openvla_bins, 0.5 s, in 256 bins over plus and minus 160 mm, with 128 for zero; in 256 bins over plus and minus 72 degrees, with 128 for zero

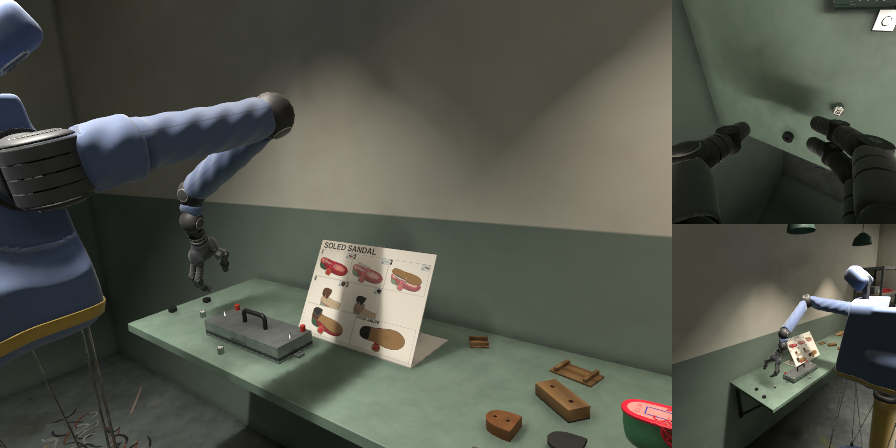R -439 191 1706, 10 76 64, -57 57 -59, 77, tips 0 -56 177, 15 44 178, -15 42 178. Base. Camera 620, -8 -98 -20

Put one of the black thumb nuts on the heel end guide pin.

100 133 176 101 83 101 83 128 137 128 128 124 128 128 126 128 128 128 128
